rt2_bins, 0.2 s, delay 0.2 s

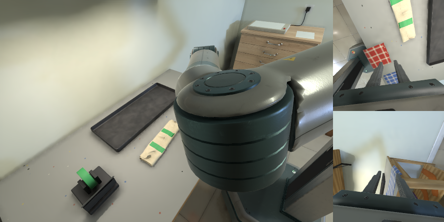R 318 -200 837, 98 12 -14, -14 -2 -99, 54. L 447 264 922, 0 -25 -97, 98 -17 4, 40. Base. Camera 259 740 1378, 47 -57 -67, -79 -61 -5

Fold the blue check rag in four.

0 131 132 115 129 125 124 139 128 128 128 128 128 128 175 128 128 128
